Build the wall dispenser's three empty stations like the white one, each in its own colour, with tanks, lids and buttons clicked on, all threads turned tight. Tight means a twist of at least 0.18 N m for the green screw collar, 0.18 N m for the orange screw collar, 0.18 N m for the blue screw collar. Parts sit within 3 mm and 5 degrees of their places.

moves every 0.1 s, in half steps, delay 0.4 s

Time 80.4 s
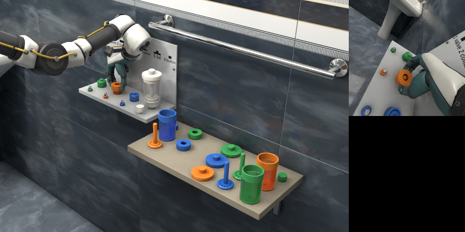C527 R454666632500600500434500575041t516518624i524574625m506574625r490540565l479539559e413617563

R494496499500614500500t503514497i499491498r500500497l500500498
R496496501500616500500
R496496501499616498500m500493498r500501497l500501498
R496496501499618498500
R496496501499622498500
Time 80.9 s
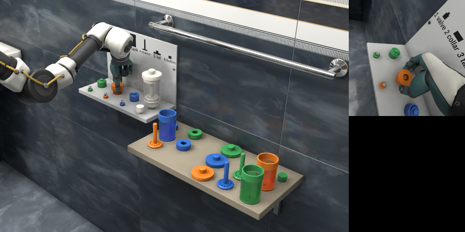C527 R454666631500600500499500600039t514520624i524574626m506573625r490540561l479540555e406634549

R496496501499622498500t503512498i499493499m500494498r500501499l500501499
R496496501499622498500t501505499i499497499m500498499
R494496502497620500500t500499500i500501500m500501500r500500501l500500501
R495494504497588500500t500497500i500503500m500503500r500499501l500499501
R496494501499538498500t500495500i500505500m500505500
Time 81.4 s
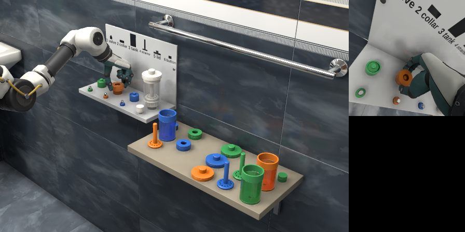C527 R454666631499600500578500563039t514520624i524573625m506573625r490541557l479541552e388641556

R496496498499472498500t501494500i500506500m500505500r500500502l500500502
R498498497498418501500t501496500i500504500m500504500r500500504l500500502
R499498496498386501500t501499500i500501500m500502500l501499505
R499496498500378500500r499501504
R497496500502378499500r499500504l500500503
